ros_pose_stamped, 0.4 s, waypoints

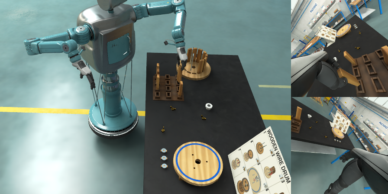R 358 -419 1103, 0 0 -100, 100 0 0, 96, tips 15 -12 123, 21 106 124, 4 106 125. L 570 173 1023, 0 -1 -100, -94 33 0, 15, tips 15 -26 124, 16 -67 125, 6 -44 64. Base. Camera 1451 -1032 2157, -51 51 -69, 69 72 2
right_pose: {position: {x: 0.3584, y: -0.4187, z: 1.1031}, orientation: {x: -0.707, y: -0.707, z: 0.000, w: 0.000}}
right_gripper: {position: 0.0960}
right_thumb: {thumb_x: 0.0150, thumb_y: -0.0119, thumb_z: 0.1231}
right_index: {index_x: 0.0212, index_y: 0.1056, index_z: 0.1242}
right_middle: {middle_x: 0.0041, middle_y: 0.1062, middle_z: 0.1253}
left_pose: {position: {x: 0.5704, y: 0.1733, z: 1.0229}, orientation: {x: 0.579, y: -0.815, z: 0.003, w: 0.001}}
left_gripper: {position: 0.0148}
left_thumb: {thumb_x: 0.0152, thumb_y: -0.0257, thumb_z: 0.1242}
left_index: {index_x: 0.0156, index_y: -0.0673, index_z: 0.1251}
left_middle: {middle_x: 0.0062, middle_y: -0.0437, middle_z: 0.0642}
base: {forward: 0.0000, left: 0.0000, turn_left: 0.000}

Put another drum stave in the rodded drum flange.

right_pose: {position: {x: 0.3582, y: -0.4186, z: 1.1030}, orientation: {x: -0.707, y: -0.707, z: 0.000, w: 0.000}}
left_pose: {position: {x: 0.5501, y: 0.2646, z: 1.0223}, orientation: {x: 0.699, y: -0.715, z: 0.000, w: -0.001}}
left_gripper: {position: 0.0004}
left_thumb: {thumb_x: 0.0162, thumb_y: -0.0394, thumb_z: 0.1203}
left_index: {index_x: 0.0174, index_y: -0.0536, index_z: 0.1213}
left_middle: {middle_x: 0.0062, middle_y: -0.0447, middle_z: 0.0628}
base: {forward: 0.0002, left: -0.0001, turn_left: 0.000}
